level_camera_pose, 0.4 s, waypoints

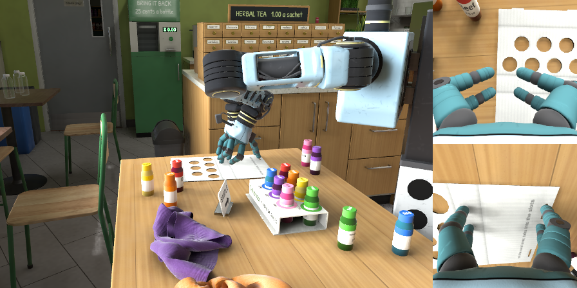R 81 416 1214, 9 100 2, 98 -9 19, 112, tips 19 -66 131, 19 66 131, -19 66 131, -19 -67 131. L 21 381 1058, -48 87 -9, -17 1 99, 29, tips 19 23 110, 19 -22 110, -19 -22 110, -19 22 110. Base. Camera 436, 0 29 96, 100 0 0
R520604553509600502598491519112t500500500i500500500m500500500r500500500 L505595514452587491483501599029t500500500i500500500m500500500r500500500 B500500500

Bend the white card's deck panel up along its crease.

R521606553513599502597487519100t500507502r500509503 L496600513501600500486501599035t500503500i500496500m500496500r500504500
